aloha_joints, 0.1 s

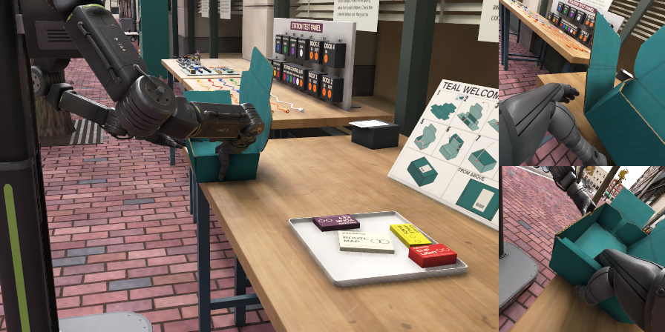R joints 27 34 -50 84 85 -69 -68, 404 -109 818, -15 6 -99, -7 99 7, 4, tips 10 31 102, 15 48 104, 4 48 103, -10 47 100, -24 52 91. L joints -31 22 -33 113 107 45 -12, 342 128 851, 77 -50 -41, -50 -86 10, 81, tips 13 19 98, 18 -98 99, 3 -99 100, -10 -99 97, -24 -96 80. Torso joints 823. Base. Camera 155 -1387 1236, 24 93 -29, 97 -25 1
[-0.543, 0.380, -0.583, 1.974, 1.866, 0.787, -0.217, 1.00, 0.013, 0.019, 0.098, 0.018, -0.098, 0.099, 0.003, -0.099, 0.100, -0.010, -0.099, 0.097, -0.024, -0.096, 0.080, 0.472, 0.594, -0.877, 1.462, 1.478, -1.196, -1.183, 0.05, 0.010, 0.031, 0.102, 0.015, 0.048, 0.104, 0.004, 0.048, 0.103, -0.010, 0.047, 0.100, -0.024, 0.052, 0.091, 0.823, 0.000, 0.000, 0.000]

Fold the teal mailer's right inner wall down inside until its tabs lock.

[-0.571, 0.423, -0.554, 2.007, 1.882, 0.780, -0.202, 1.00, 0.013, 0.019, 0.098, 0.018, -0.098, 0.099, 0.004, -0.098, 0.100, -0.010, -0.100, 0.097, -0.024, -0.096, 0.080, 0.491, 0.588, -0.899, 1.465, 1.436, -1.209, -1.135, 0.00, 0.014, 0.059, 0.087, 0.017, 0.031, 0.096, 0.004, 0.040, 0.100, -0.010, 0.044, 0.099, -0.023, 0.051, 0.091, 0.823, 0.000, 0.000, 0.000]
